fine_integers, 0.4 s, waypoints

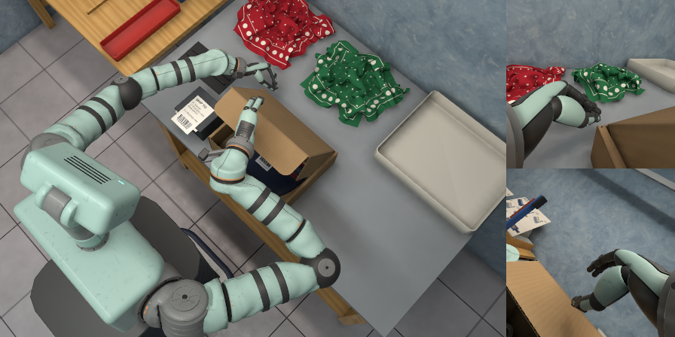R 501 1 334, 58 30 -75, 71 27 65, 50, tips 13 8 104, 18 70 105, 3 71 105. L 698 119 69, 2 -77 -64, -100 -3 0, 0, tips 12 -36 104, 19 -42 105, 3 -42 105. Base. Camera 165 -378 1367, 22 25 -94, 71 -70 -3
50101,94,33449,14753,22157,8703,4986,1315,819,10390,1774,7044,10518,320,7086,10500,69820,11901,6893,17248,-16788,8111,0,1176,-3562,10426,1860,-4249,10543,318,-4214,10500,0,0,0

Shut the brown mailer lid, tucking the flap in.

49533,4157,33181,14649,22487,7626,4958,1317,813,10391,1771,7019,10516,321,7087,10496,69776,11941,6883,17245,-16791,8108,0,1291,-3919,10322,1819,-3946,10453,296,-4156,10427,-4,7,2
